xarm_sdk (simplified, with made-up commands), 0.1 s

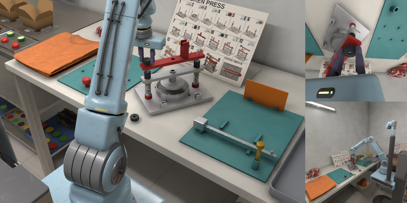R 509 242 1033, 2 1 -100, -32 95 0, 29. Base. Camera -248 -421 1580, 62 51 -59, 63 -78 -2
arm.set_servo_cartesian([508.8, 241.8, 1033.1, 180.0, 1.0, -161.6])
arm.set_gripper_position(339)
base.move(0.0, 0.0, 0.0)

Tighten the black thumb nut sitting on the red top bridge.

arm.set_servo_cartesian([516.4, 241.3, 1033.1, 179.1, 0.4, -189.6])
arm.set_gripper_position(10)
base.move(0.0, -0.1, 0.0)
